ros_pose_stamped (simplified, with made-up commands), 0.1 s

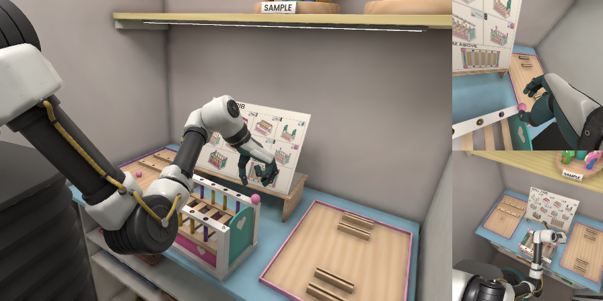R 441 -436 220, 0 2 -100, 53 -85 -2, 39, tips 15 20 124, 24 73 125, 6 73 125, -10 40 66, -22 39 60. Base. Camera -224 -593 601, 86 32 -40, 36 -93 3
pose: {position: {x: 0.4406, y: -0.4356, z: 0.2198}, orientation: {x: -0.962, y: -0.274, z: -0.001, w: 0.009}}
gripper: {position: 0.0385}
thumb: {thumb_x: 0.0146, thumb_y: 0.0199, thumb_z: 0.1241}
index: {index_x: 0.0237, index_y: 0.0734, index_z: 0.1253}
middle: {middle_x: 0.0063, middle_y: 0.0734, middle_z: 0.1255}
ring: {ring_x: -0.0098, ring_y: 0.0403, ring_z: 0.0661}
little: {little_x: -0.0217, little_y: 0.0388, little_z: 0.0596}
base: {forward: 0.0000, left: 0.0000, turn_left: 0.000}

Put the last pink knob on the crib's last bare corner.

pose: {position: {x: 0.4407, y: -0.4356, z: 0.2199}, orientation: {x: -0.962, y: -0.274, z: -0.001, w: 0.009}}
gripper: {position: 0.0380}
thumb: {thumb_x: 0.0147, thumb_y: 0.0201, thumb_z: 0.1249}
index: {index_x: 0.0237, index_y: 0.0739, index_z: 0.1253}
middle: {middle_x: 0.0062, middle_y: 0.0734, middle_z: 0.1254}
ring: {ring_x: -0.0098, ring_y: 0.0403, ring_z: 0.0662}
little: {little_x: -0.0212, little_y: 0.0393, little_z: 0.0593}
base: {forward: 0.0000, left: 0.0000, turn_left: 0.010}
